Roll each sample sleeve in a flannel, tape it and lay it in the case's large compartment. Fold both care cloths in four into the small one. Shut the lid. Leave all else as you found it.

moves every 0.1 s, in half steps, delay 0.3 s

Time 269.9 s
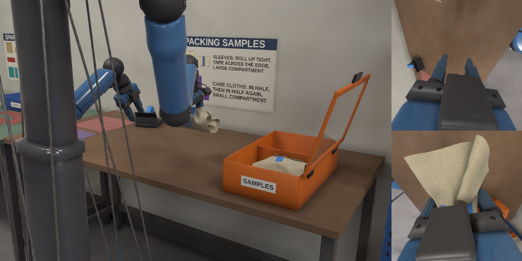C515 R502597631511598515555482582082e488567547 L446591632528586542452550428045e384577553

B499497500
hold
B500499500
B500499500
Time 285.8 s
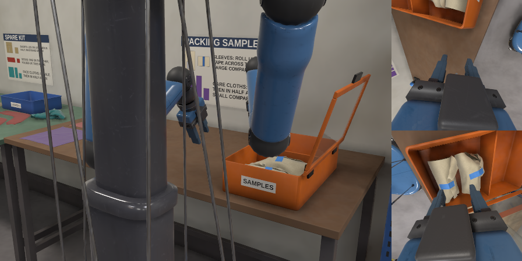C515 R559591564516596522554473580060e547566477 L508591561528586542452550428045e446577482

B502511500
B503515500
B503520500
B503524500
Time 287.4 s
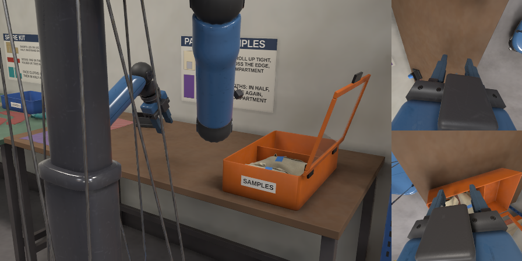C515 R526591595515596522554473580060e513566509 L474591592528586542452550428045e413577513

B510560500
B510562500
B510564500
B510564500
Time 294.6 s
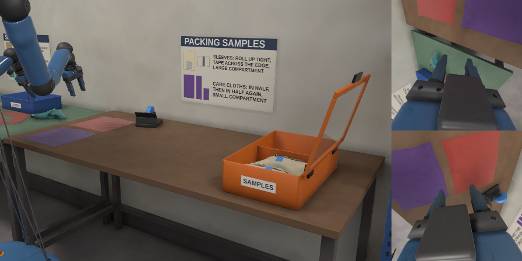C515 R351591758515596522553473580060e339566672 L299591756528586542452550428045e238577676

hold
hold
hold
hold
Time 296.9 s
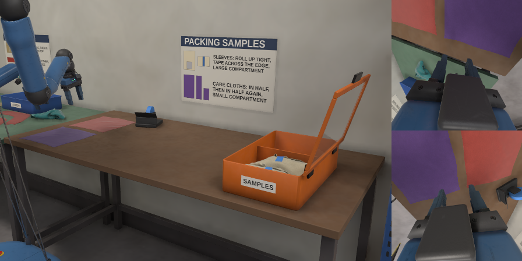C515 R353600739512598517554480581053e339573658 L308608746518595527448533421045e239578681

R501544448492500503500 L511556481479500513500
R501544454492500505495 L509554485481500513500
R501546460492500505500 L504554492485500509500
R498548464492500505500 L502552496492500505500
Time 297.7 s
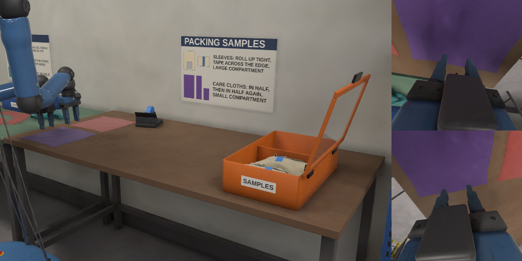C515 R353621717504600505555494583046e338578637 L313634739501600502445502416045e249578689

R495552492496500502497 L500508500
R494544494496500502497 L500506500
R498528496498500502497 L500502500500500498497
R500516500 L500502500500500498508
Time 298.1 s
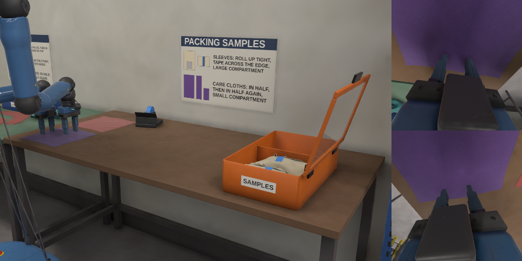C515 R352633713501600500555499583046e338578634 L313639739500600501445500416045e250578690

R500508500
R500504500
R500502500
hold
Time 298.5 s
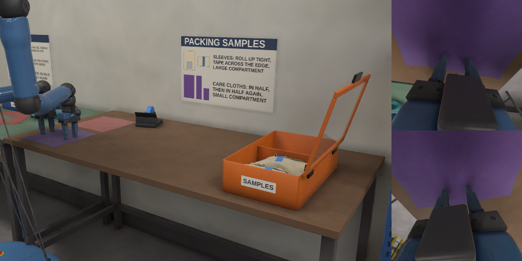C515 R351639712500600499555501583043e338578634 L313639739500600501445501416045e250578690

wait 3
R500500500500500500495 L500502498500500500492
hold
L498502500
R500500500500500500504
R500500500500500500490
hold
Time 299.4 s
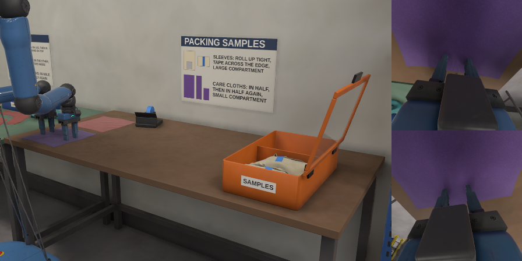C515 R351639712500600499555501583043e338578634 L313639739500600501445500416043e250578690

R500500502500500500503 L500502500500500500495
hold
R500500500
hold
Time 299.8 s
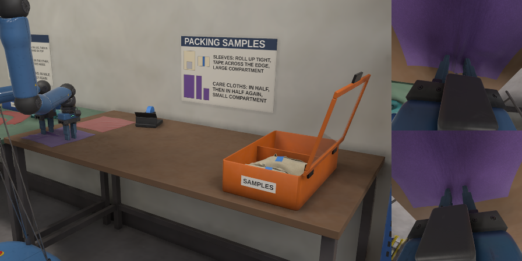C515 R351639712500600499555501583028e338578634 L313639739500600500445501416035e250578690

R500500500500500500492 L500502500500500500493
hold
hold
hold
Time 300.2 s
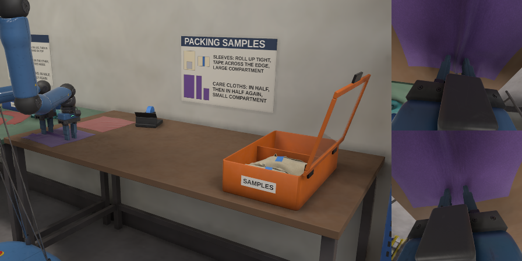C515 R351639712500600499555501583031e338578634 L313639739500600500445500416031e250578690

hold
hold
R500500500500500500495 L500502500500500500493
hold
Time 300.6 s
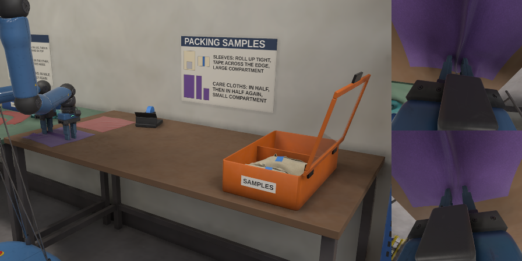C515 R351639712500600499555501583023e338578634 L313639739500600500445500416024e250578690

hold
L498502500500500500504
hold
hold
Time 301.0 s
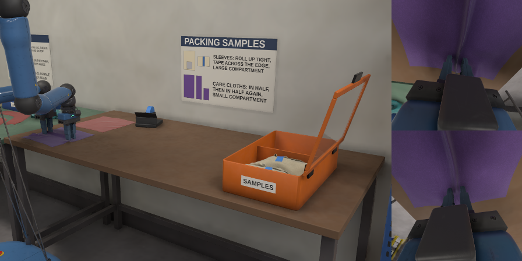C515 R351639712500600499555500583018e338578634 L313639739500600500445500416024e250578690

R500500500500500500493 L500502500500500500494
hold
L500502500500500500493
L500502500500500500504
hold
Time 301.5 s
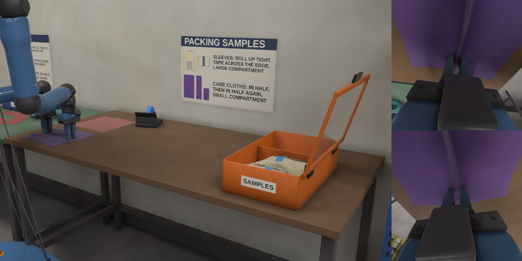C515 R351639712500600499555500583018e338578634 L313639739500600500445500416018e250578690

hold
R500500500500500500496 L498502500500500500496
hold
R500500500500500500504
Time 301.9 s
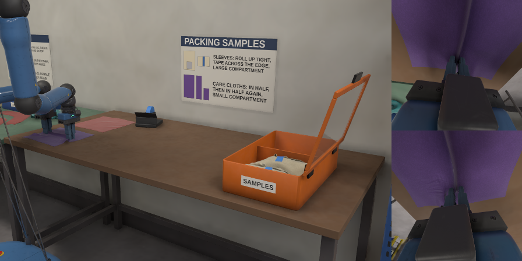C515 R351639712500600499555500583011e338578634 L313639739500600500445500416011e250578690

hold
R500500500500500500495 L500502500500500500495
hold
hold
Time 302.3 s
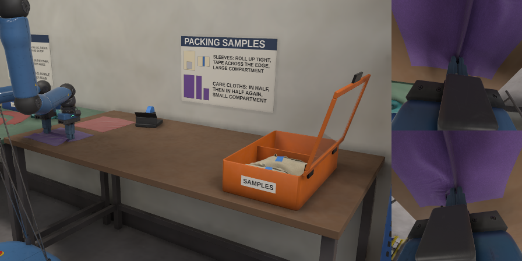C515 R351639712500600499555500583005e338578634 L313639739500600501445500416005e250578690

hold
hold
hold
hold
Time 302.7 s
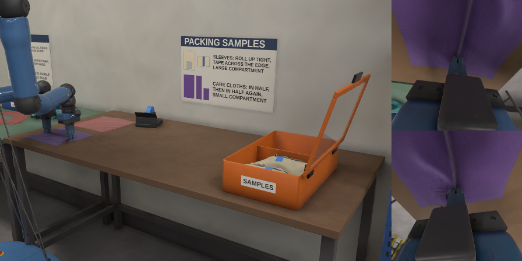C515 R351639712500600499555500583002e338578634 L313639739500600501445500416002e250578690

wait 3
R500484500 L500486498
R500468500 L500470498
R500462500 L498462500
R500460500 L498460500
R500460500 L500460500
R500460500 L500460500
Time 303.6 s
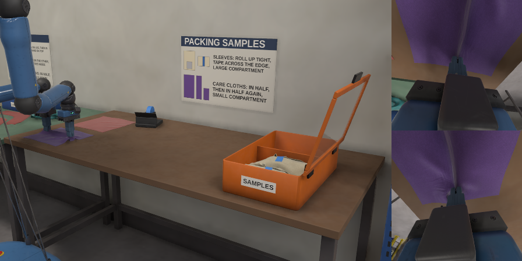C515 R351635712500600500555500583002e338578634 L313635739500600501445500416002e250578689

R500460500 L500460500
R500458502 L500458500
R502454502504500496500 L500454500504500496500
R502450502508500495500 L502450502508500495500
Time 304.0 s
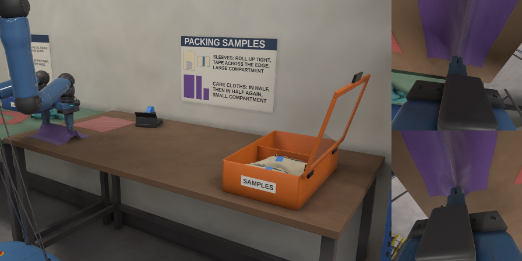C515 R351626712500600500555500583002e338578635 L313626739500600501445501416002e250578690

R500448502508500495500 L502448502510500495500
R502448502508500493500 L502448502510500493500
R502458504510500493500 L502458502508500493500
R502470504510500493500 L502470504508500495500
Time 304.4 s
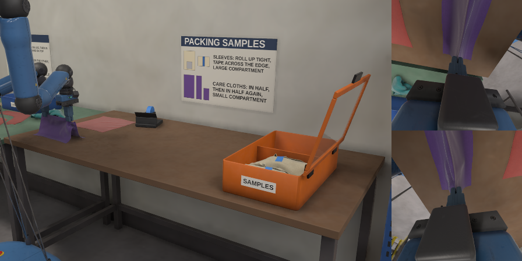C515 R351615713503600504555495583002e338578635 L313616739503600505445506416002e250578690

R505482508510500495500 L505482508510500495500
R509492513508500495500 L509492513510500495500
R515498519508500493500 L513496519508500495500
R518498527510500493500 L518496527508500493500
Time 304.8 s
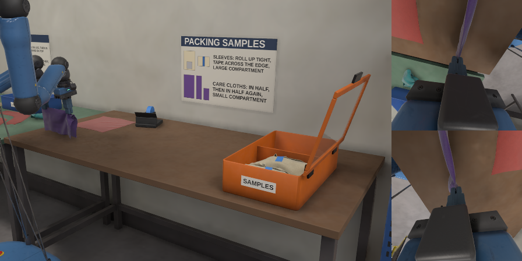C515 R352607714508599512555486582002e337578634 L314607740508599512446514417002e249578689

R522496533510500495500 L524496536510500493500
R528496540508500495500 L525498542510500495500
R531498548508500495500 L531498546510500495500
R535498552508500493500 L535498550510500495500
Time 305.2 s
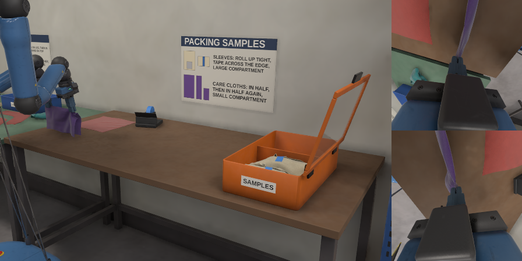C515 R355606719513597518554478581002e337578634 L317606745513597519447523418002e250578689

R539498555510500493500 L537496556508500493500
R537498552510500495500 L535496554508500493500
R520498533 L522498533
R505498510502500498500
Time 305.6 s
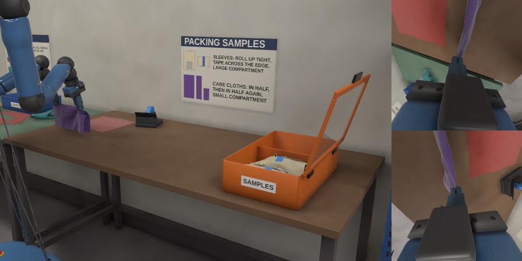C515 R363605730517595524553470580002e339577641 L324606755517595526448531420002e255578693

hold
hold
hold
hold
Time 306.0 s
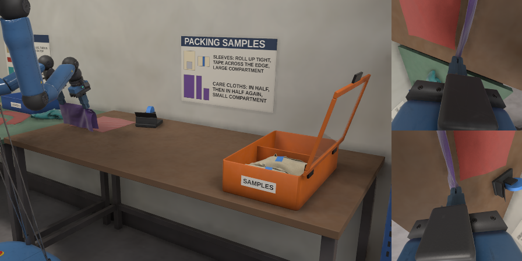C515 R367606736519594528552466578002e340576645 L329606762519594529449534421002e259577697

L500500500
hold
hold
hold
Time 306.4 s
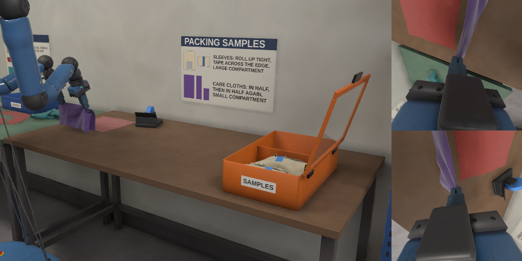C515 R366605736519594528552466578002e340576645 L328605761519594529449534421002e259577697

hold
hold
hold
hold
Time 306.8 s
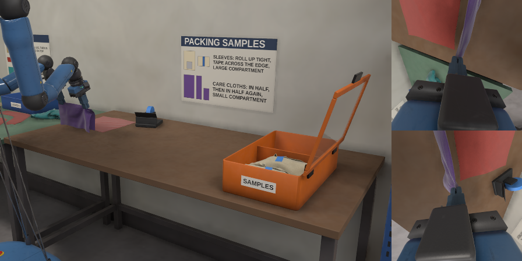C515 R366605736519594528552466578002e340576645 L328605761519594529449534421002e259577697

hold
hold
hold
hold
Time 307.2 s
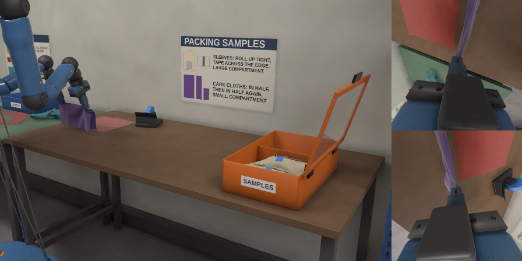C515 R366605736519594528552466578002e340576645 L328605761519594529449534421002e259577697

hold
hold
hold
hold
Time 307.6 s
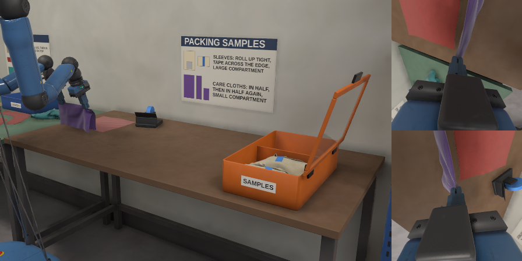C515 R366605736519594528552466578002e340576645 L328605761519594529449534421002e259577697

hold
hold
hold
hold
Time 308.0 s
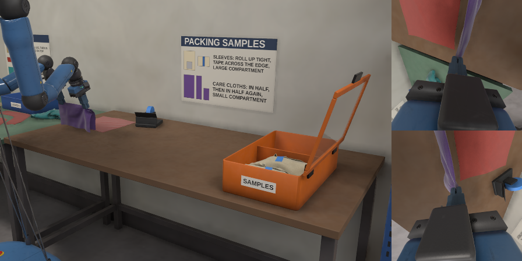C515 R366605736519594528552466578002e340576645 L328605761519594529449534421002e259577697

hold
hold
hold
hold
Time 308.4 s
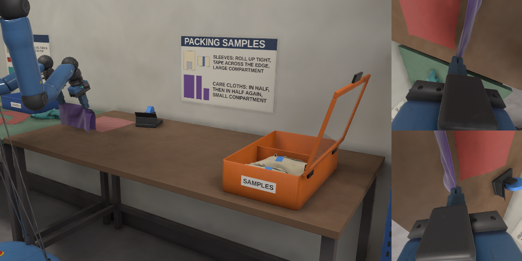C515 R366605736519594528552466578002e340576645 L328605761519594529449534421002e259577697

hold
hold
hold
hold
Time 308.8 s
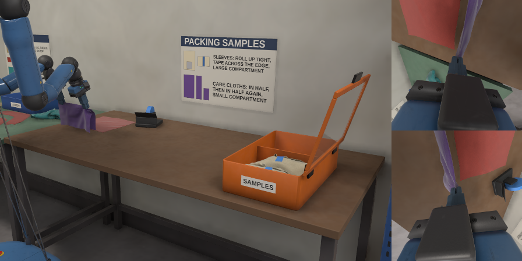C515 R366605736519594528552466578002e340576645 L328605761519594529449534421002e259577697

R493508490504500498500 L493508490504500498500
R487516479506500496500 L485516479508500497500
R482520471506500494500 L482520471508500495500
R480520469508500495500 L480520469508500495500
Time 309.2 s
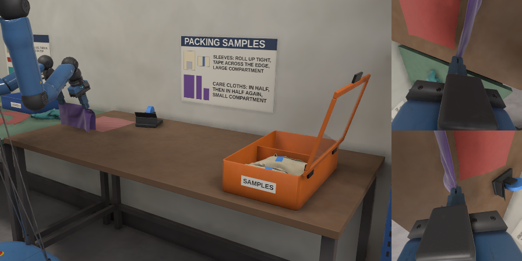C515 R366606735519594528552466578002e340576645 L328606761519594529449535422002e259577697

R478524469508500495500 L478524469508500495500
R478526467508500495500 L478526467508502495500
R478528467508500495500 L478528467506500494500
R478528467506500496500 L478528467506500494500
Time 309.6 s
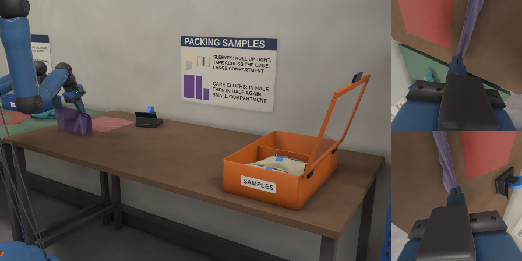C515 R362610729523591534551459576002e338578635 L324610755522591535450542424002e250578690

R478528467504500496500 L480530469506500496500
R478530469504500498500 L480530469
R482530473504500498500 L482530471502500498500
R484530473 L484532473
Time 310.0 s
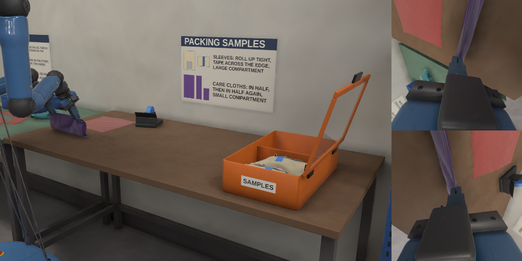C515 R357616722526589538549454574002e336578622 L319617747526588540452547427002e239578682

R484530475502500498500 L484530475502500498500
R484530475 L483528477
R483526477 L483528477
R483526477 L483526477
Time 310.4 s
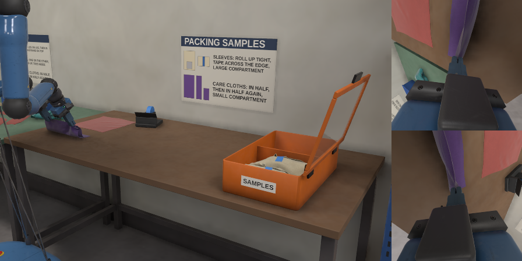C515 R353623715528587540549451573002e336577613 L315624741527587541452549427002e231576678

R485526477498500502500 L485524477
R485524477 L485524479498500502500
R485522479498500502500 L487524479
R487524481 L487524479498500502500
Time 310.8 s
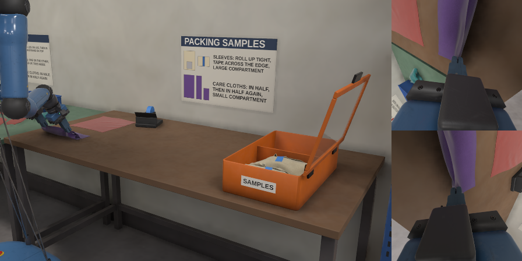C515 R350630710528587540548451572002e337576607 L311630736527587542452550428002e225575676

R489522481498500502500 L487522481
R489518483 L489518483498500500500
R493512490 L495512492
L498504498
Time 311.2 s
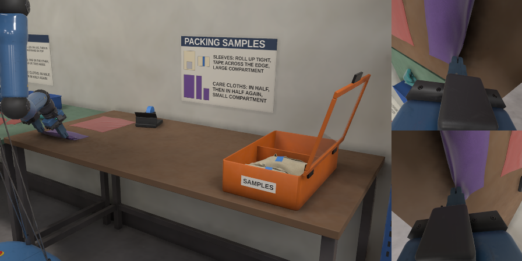C515 R347635706527588539549453573002e339575604 L308635731526588541452548427002e221574675

R500500500
hold
hold
hold
R500498500498500500510 L500498498500500502510
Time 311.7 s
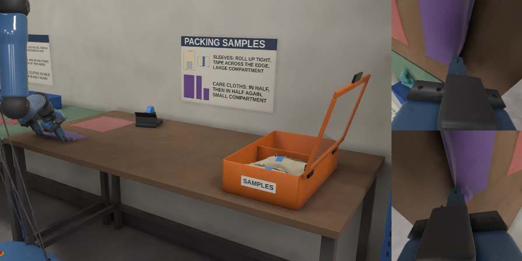C515 R345637704526588539549453573002e339575602 L307637730526588540452548426002e219573675

R500498500498500500508 L500498498498500502507
R498498498
R498498496500500502512 L498498498500500500512
R498498496498500502500 L496498496
R498498496498500502507 L496498496498500502514
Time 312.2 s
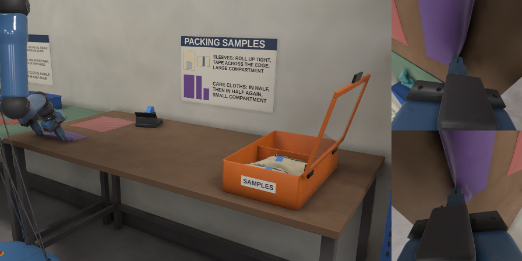C515 R345637704526589538549454574005e339575603 L307637729525588539451547426002e220573676

R494498494496500502500 L496500494494500504500
R493500492494500504503 L495500492492500505517
R493500490492500505500 L493500490492500505500
R493500488490500507503 L491500487492500505503
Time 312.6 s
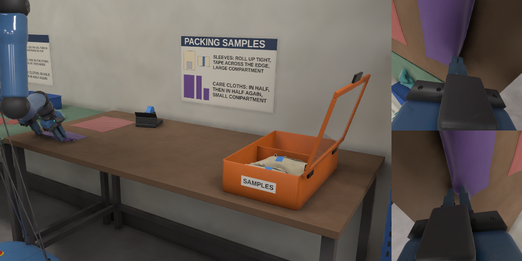C515 R345636703525590537550456574017e339575602 L307637729525589538451545425007e219573675

R491500485490500507500 L491500485492500505500
R491496487492500505504 L491496485492500505504
R491480487490500507500 L493480488488500507500
R493464490487500509503 L495464492485500509503
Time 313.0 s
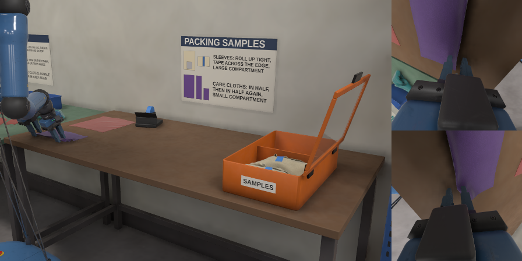C515 R343636700521593530552463577022e339575603 L305637726521592532449538423022e220573675

R500454502490500505500 L502454500
R509450515494500504503 L507448512496500504503
R516446525 L514446525
R524444536498500502504 L524444536498500502504
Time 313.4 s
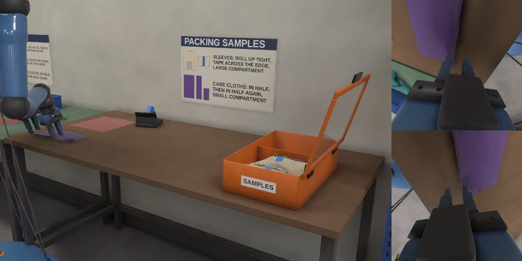C515 R341631698516596523554472580029e338575604 L304631724516596524447529420029e222574675

R528448540 L528448540496500502500
R529454544498500502500 L529452542
R529458544496500502500 L529456544498500502500
R531460546 L529460546498500504500
